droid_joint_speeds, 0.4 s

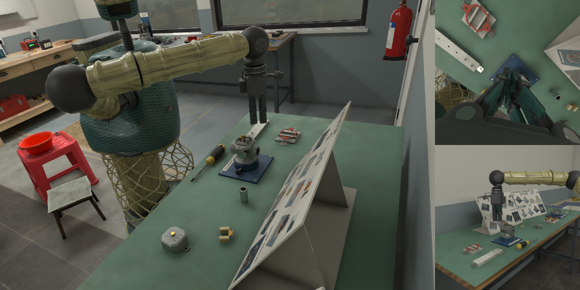R joints 124 45 69 101 -65 -90 28, 724 -204 157, -1 1 -100, 40 -92 -1, 3. Torso joints 467. Camera 1047 -978 574, -46 73 -51, 88 46 -13

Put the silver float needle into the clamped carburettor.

[0.08, 0.14, -0.16, -0.02, -0.03, 0.01, 0.73, 1.00, -0.001]
